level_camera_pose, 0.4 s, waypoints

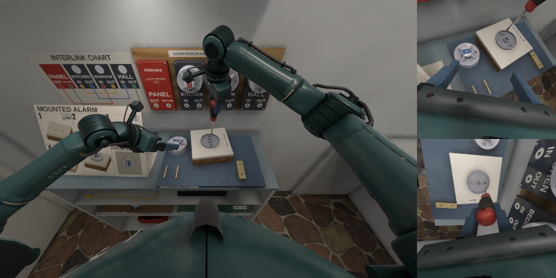R 23 277 447, -1 97 25, -41 -23 89, 32. L -159 357 351, 42 71 57, 81 -2 -58, 105. Base. Head -1 45. Camera 1351, 0 71 71, 100 0 0
R506569362499597525459477589032 L460589338542571557581498442105 B500500500 E500500

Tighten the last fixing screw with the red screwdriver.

R516572354501590544409483537000 L460589338542571557581499441105
